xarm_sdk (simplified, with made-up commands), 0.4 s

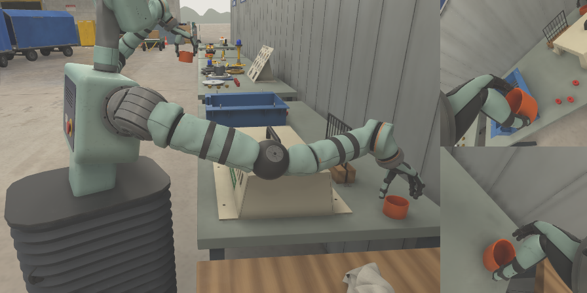R 687 -518 61, 0 0 -100, 89 -45 0, 75, tips 13 -5 104, 18 83 106, 3 83 105. L 473 348 382, 1 -1 -100, -95 30 -1, 54, tips 12 -7 104, 17 -73 105, 3 -74 105. Base. Camera -105 -918 507, 47 80 -37, 86 -51 -2
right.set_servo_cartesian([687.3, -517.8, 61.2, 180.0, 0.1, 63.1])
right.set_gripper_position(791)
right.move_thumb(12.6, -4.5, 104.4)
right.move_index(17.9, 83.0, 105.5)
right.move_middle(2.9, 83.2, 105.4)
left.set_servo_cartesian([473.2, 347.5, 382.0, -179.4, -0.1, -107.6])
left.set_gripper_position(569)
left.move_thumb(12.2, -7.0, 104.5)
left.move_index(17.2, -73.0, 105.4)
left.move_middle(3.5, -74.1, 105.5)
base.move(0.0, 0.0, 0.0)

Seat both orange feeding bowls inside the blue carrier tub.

right.set_servo_cartesian([687.6, -518.0, 35.5, 180.0, 0.1, 63.1])
right.set_gripper_position(790)
right.move_thumb(12.6, -3.8, 104.4)
right.move_index(17.9, 82.6, 105.5)
right.move_middle(3.0, 82.6, 105.4)
left.set_servo_cartesian([473.2, 347.4, 382.1, -179.4, -0.2, -107.6])
left.set_gripper_position(410)
left.move_thumb(13.5, -24.9, 102.4)
left.move_index(17.1, -61.4, 104.3)
left.move_middle(4.0, -67.8, 105.0)
base.move(0.0, 0.1, 0.0)
